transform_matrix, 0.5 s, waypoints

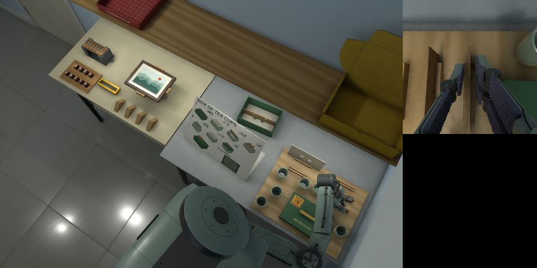R 642 -357 67, 8 -55 -83, -99 -13 -1, 16. Base. Camera 39 -130 1763, 25 30 -92, 65 -76 -7
matrix: 0.102 -0.992 0.078 0.642 -0.827 -0.128 -0.547 -0.357 0.553 -0.009 -0.833 0.067; gripper: 0.016
base: 0.000 0.000 0.000

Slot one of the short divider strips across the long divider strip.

matrix: 0.104 -0.992 0.078 0.643 -0.825 -0.130 -0.550 -0.364 0.556 -0.007 -0.831 0.056; gripper: 0.000
base: 0.000 0.000 -0.001
